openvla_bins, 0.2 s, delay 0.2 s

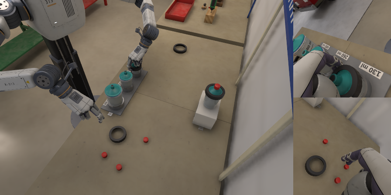R -241 70 762, 1 63 78, 92 31 -25, 96, tips 15 -10 124, 24 104 125, 6 105 126, -9 40 66, -21 39 59. L -67 -195 1114, 1 64 77, 79 -48 38, 65, tips 21 -7 124, 23 -88 128, 5 -86 123, -10 -42 56, -22 -42 51. Base. Camera 1731, -1 -63 -78

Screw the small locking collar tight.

128 128 128 128 128 128 255 128 128 128 128 128 128 128 128 128 128 128 128 128 128 128 128 128 128 127 130 129 132 129 127 128 128 128 128 128 128 128 128 128 128 128 128 128 128 128 128
